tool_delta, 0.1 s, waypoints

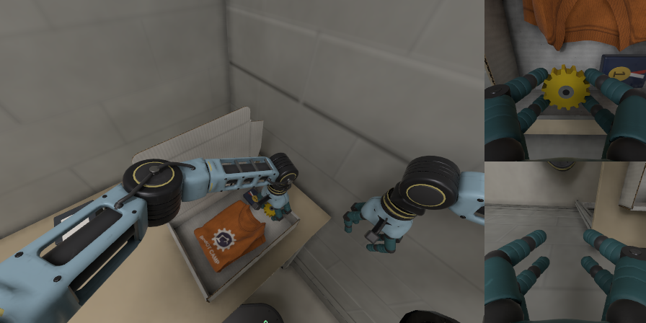R 305 476 177, 0 100 0, -64 0 76, 40, tips 18 -29 131, 19 28 131, -19 28 131, -19 -28 131. L 103 606 309, 0 100 0, -61 0 79, 39, tips 19 29 130, 19 -27 131, -19 -27 131, -19 29 131. Base. Head -3 49. Camera 677, 0 75 66, 100 0 0

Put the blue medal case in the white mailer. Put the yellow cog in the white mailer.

R500500500500500501499t500501500i500499500m500499500r500500500 L501501517500500500485t500495499i503512497m503511497r503486497 B500500500 E497500
